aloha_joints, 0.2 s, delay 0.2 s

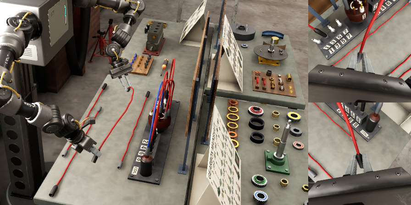R joints 67 79 -111 118 -13 -17 50, 427 -394 146, 49 34 -80, 78 -58 24, 17. L joints 73 37 -115 128 -34 -59 97, 431 138 149, 50 -29 -81, -75 -61 -25, 15. Torso joints 879. Base. Camera 810 -1589 1219, -11 83 -55, 98 18 7
[1.272, 0.637, -2.008, 2.240, -0.590, -1.026, 1.695, 0.14, 1.173, 1.386, -1.944, 2.062, -0.228, -0.289, 0.876, 0.16, 0.879, 0.000, 0.000, 0.000]

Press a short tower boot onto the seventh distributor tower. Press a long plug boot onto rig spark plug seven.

[0.700, 0.671, -1.615, 2.158, 0.462, -1.048, 0.601, 0.00, 0.967, 1.305, -1.956, 2.081, 0.334, -0.298, 0.891, 0.00, 0.879, 0.000, 0.000, 0.000]
